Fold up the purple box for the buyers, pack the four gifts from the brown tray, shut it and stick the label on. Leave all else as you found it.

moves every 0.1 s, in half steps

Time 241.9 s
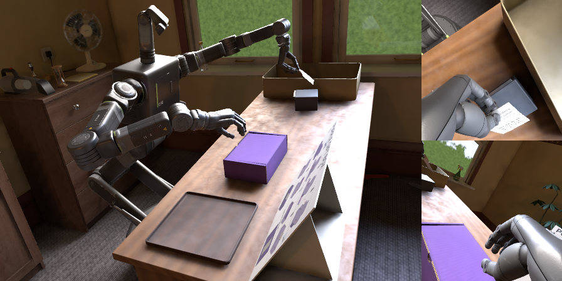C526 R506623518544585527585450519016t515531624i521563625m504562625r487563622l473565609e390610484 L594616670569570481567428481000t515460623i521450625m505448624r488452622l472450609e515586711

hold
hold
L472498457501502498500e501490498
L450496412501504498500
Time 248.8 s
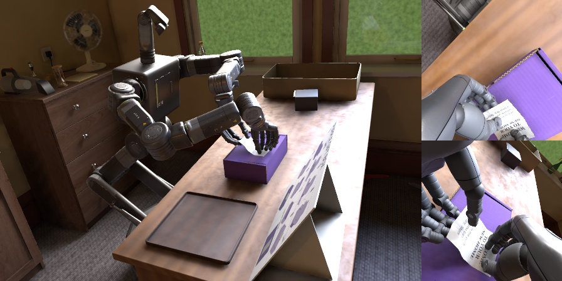C526 R529644522499600498555503583014t515532624i521561625m504561625r487563622l473565609e444613496 L515638535563569466561428467012t515467624i521441625m504441624r487443623l472442609e512586615

Rm500502501 L495490503i500491500m500488501r500492499l500490500
Li500500501m500491500r500496499
Ri500504501 L498494501i500504501m500494500
Rm499502501
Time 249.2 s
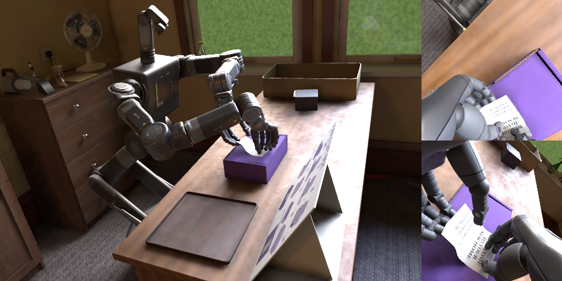C526 R528644522499600498555503583014t515532624i521561625m505562625r487563622l473565609e444613496 L514637535563569466561428467032t515475624i521428625m504427625r487431622l473429610e512585615

Rm499502502 Lm500501500
Li500501500m500505500
Ri500504502 L490498508
L472498517m500504500
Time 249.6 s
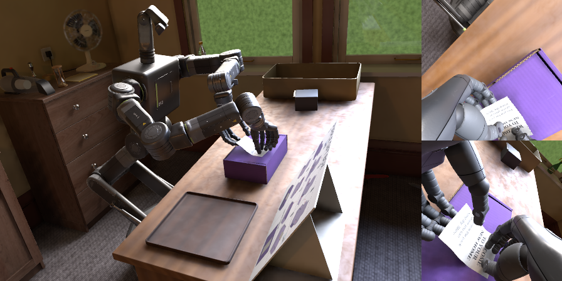C526 R528644522499600498555502583014t515532624i521562625m504561625r487563622l473565609e444613496 L514637535563569466561428467030t515475624i521432625m504429625r488430622l472429610e512585615

Rm500503502 L458496524i501500500
Ri500504501 L455490527
L460488526e504484509
L460484524
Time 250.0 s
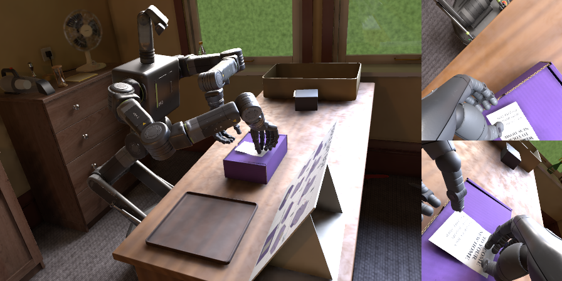C526 R528644522499600498555502583015t515532624i521562626m504562626r487563622l473565609e444613496 L505635540563569465561428467029t515475624i522432625m504431625r488430622l472429610e514583617

Rm500503501 L480480534500486506500i499500500
L513476551502462515500
L540470565504442524500
L551470570505434526500
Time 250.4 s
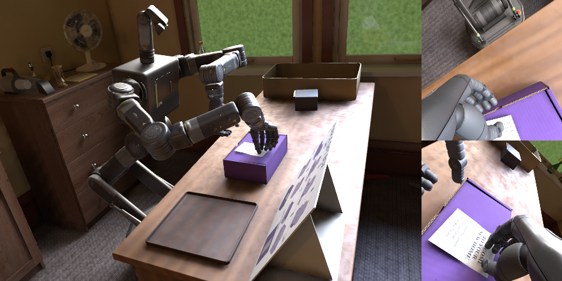C526 R528644522499600498555502583015t515532624i521562626m504562625r487563622l473565609e444613496 L505632548564574477570432477029t515475624i521431625m504431625r488430622l472429610e517582623

L552472568503434526500
Rm500503501 L551472570503434526500e531498562
L551470572501434525500e530498571
Ri500504500 L553470573496434524500e531502585
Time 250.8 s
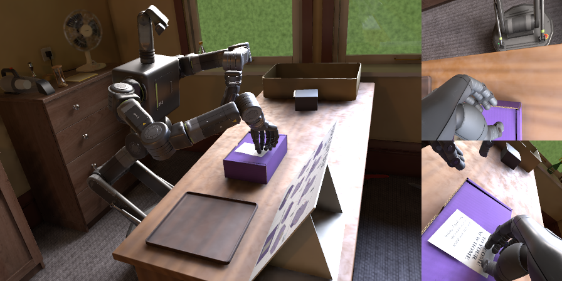C526 R528644522499600498555502583015t515532624i521562626m504562625r487563622l473565609e444613496 L516626565550586509584449518029t515475624i521431625m504431625r488430622l472429610e524582636

Rm500503501 L553472573487436523500e530506595
L554472575485434523500
L552472574486436521500
L552472574488436522500
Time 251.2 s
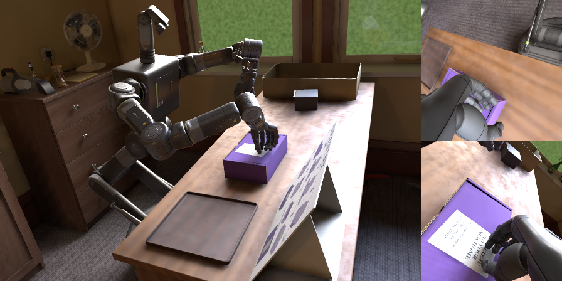C526 R528644522499600497555503583015t515532624i521562625m504562625r487563622l473565609e444613496 L526621580528594519573466559029t515475624i521431625m504431625r488430622l472429610e529584657

L540478559489450518500
L520488532495474509500
Ri500503501
Ri500503502
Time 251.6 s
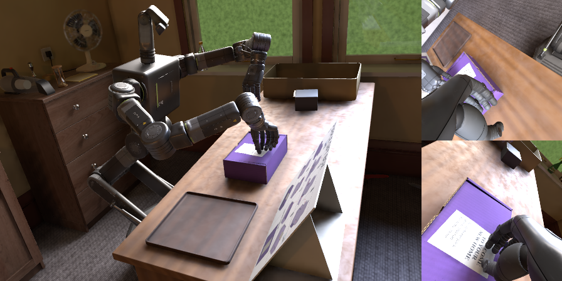C526 R528644522499600497555503583015t515532624i521562625m504562625r487563622l473565609e444613496 L531618588516597520560475576029t515475624i521432625m504431625r488430622l472429610e530585667

Rm499504502
hold
R498506499
R498498499m500503502
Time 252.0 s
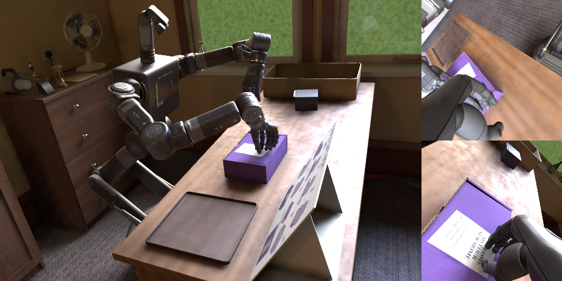C526 R528644522499600498555503583015t515532624i521562626m504563625r487563622l473565609e444613496 L531618588516597520560474575029t515475624i521432625m504431625r488430622l472429610e530585667

R493488502
R468484518
R443488532i500499500m500499500
R451506526i500497499m500497499
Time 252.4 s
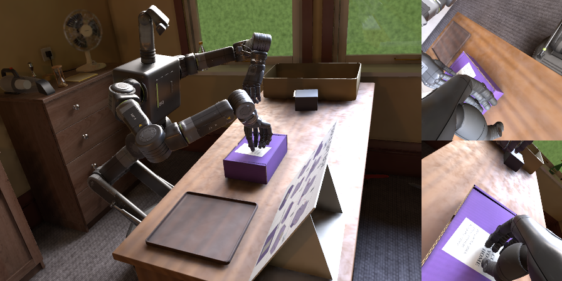C526 R521642526499600497555504583017t515532624i521564627m504565627r487563622l473565609e440614493 L531618587516597520560474575029t515475624i521432625m504431625r488430622l472429610e530585667

R478518511m500497498
R498520501
R502508501
R500496500
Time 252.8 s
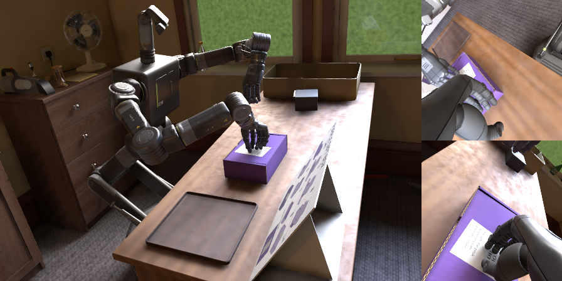C526 R520644526499600497555503583014t515532624i521561625m504562625r487563622l473565609e437615493 L531618588516597520560474575029t515475624i521432625m504431625r488430622l472429610e530585667

R493484502i500501500
R466482518
R441486534e458496480
R448506529
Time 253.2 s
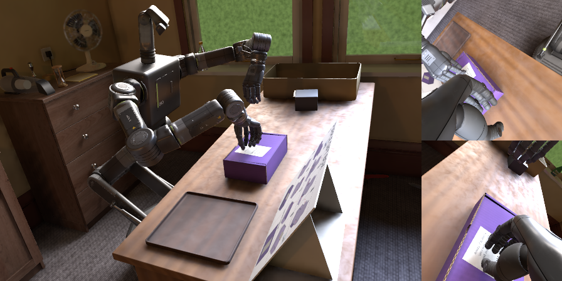C526 R513642530499600497555503583015t515532624i521562625m504562625r487563622l473565609e433615491 L531618587516597520560474575029t515475624i521432625m504431625r488430622l472429610e530585667

R476520512
R498522501
R502506501
R500488500
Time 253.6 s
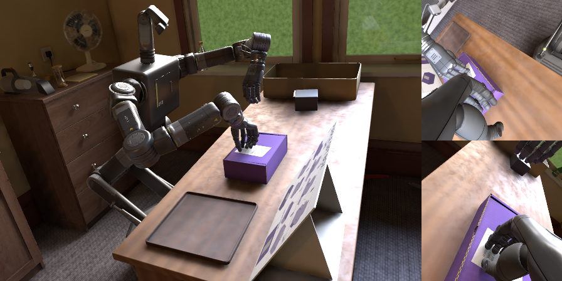C526 R512644531499600497555503583014t515532624i521561625m504561625r487563622l473565609e431616490 L531618588516597520560474575029t515475624i521432625m504431625r488430622l472429610e530585667

R500472500
R499472502
hold
hold
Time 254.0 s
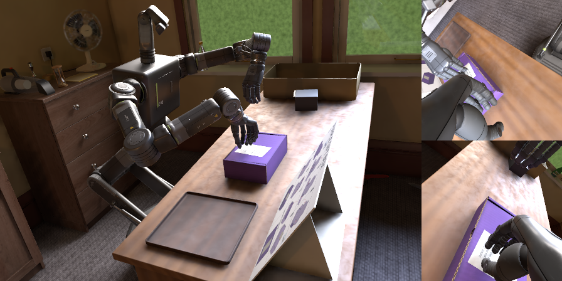C526 R512641531498600497555503583015t515532624i521562625m504562625r487563622l473565609e431614490 L531618587516597520560474575029t515475624i521432625m504431625r488430622l472429610e530585667

hold
R492462490500502500500t500496500i500504500m500504500r500504500l500504500 Lt500504500i500496500m500496500r500497500l500496500
R482426474500506500500t500490500i500510500m500509500r500509500l500509500 Lt500509500i500490500m500491500r500491500l500490500
R465416453502518501500t500485500i500514500m500514500r500511500l500512500 Lt500515500i500485500m500486500r500487500l501488500
